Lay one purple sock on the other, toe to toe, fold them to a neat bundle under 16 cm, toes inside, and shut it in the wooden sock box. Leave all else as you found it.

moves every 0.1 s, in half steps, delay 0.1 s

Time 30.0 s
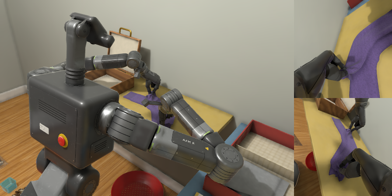C531 R516677485500600500496500600000t514539625i520552626m506545563r490543556l478542551e558647396 L506674552499599514400499497000t514465625i517450625m506455563r490457556l478458551e406638554

R498496504508500500500t500479500i496518500m500499509r500497507l501497506
R498496506508500498500t501476500i497524499m500500506r500499507l501498506
R498496508508500498500t500483500m500500502
R496496508508500500500t500494500i499509500m500500502r500501503
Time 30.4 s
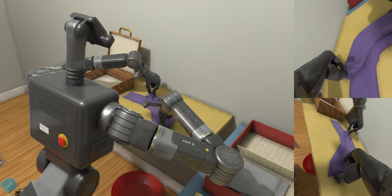C531 R516677486500600505496495600024t515519625i515572625m506544572r490540564l479539557e558647394 L506674552499599514400499497000t514465625i517450625m506455563r490457556l478458551e406638554

R498498508508500500500m500500503r500500502l500500502e500496492
R498498506508500500500
R498496506508500500500m500500501
R496496506508500500500
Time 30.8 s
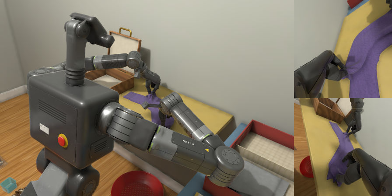C531 R516677488499599510496490599030t515516625i515578626m506544574r490540566l478539560e558646392 L506674552499599514400499497000t514465625i517450625m506455563r490457556l478458551e406638554

R498498508508502500500
R498498508508502498500
R498498506508500498500
R498502504
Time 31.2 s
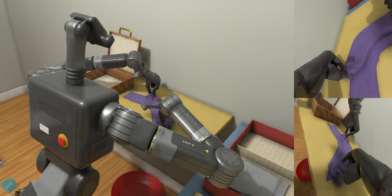C531 R516676489500599516496484599029t515516625i515578626m506543574r490540566l478539560e557647391 L506674552499599514400499497000t514465625i517450625m506455563r490457556l478458551e406638554

R498506502502500500500
R498508500 L496498504e496494502
R498506500 L493498512
L489498522
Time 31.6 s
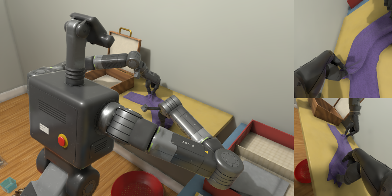C531 R516677490500598517496483598030t515516625i515578626m506543574r490540566l478539560e557647391 L506675552499599514400499497000t514465625i517450625m506455563r490457556l478458551e406638554

R498504500 L485498527
L477500523
Rt501501500 L469500515
L458502500
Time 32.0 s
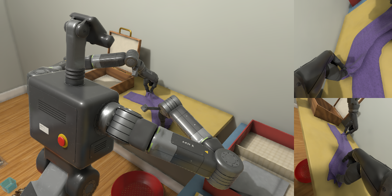C531 R516678490500599517496483598029t515516625i515578626m506543574r490540566l478539560e557647391 L503675557499599514400499497000t514465625i517450625m506455563r490457556l478458551e403638555

L448504488
L443508476
L443508472498500500500
L451506476
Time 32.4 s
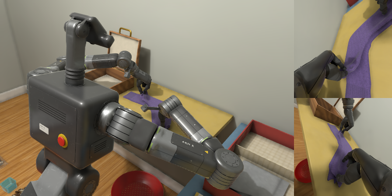C531 R516678490500599517496483598029t515516624i515578626m506543574r490540566l478539560e557647391 L493676554499599515400500497000t514465625i517450625m506455563r490457556l478458551e394639556

L463504482
L480500489
Rt501500500 L492498494500500500500
hold
